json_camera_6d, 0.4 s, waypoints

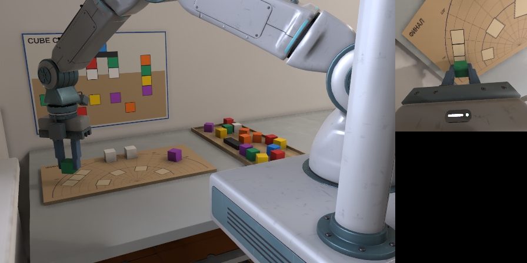R -317 80 862, 1 96 29, 99 4 -16, 29. Base. Camera 382, -1 -96 -29
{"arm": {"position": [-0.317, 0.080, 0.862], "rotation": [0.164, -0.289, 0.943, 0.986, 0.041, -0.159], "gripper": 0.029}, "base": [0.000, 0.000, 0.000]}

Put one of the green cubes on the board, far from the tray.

{"arm": {"position": [-0.321, 0.093, 0.864], "rotation": [0.167, -0.288, 0.943, 0.986, 0.046, -0.160], "gripper": 0.000}, "base": [0.000, 0.000, 0.000]}
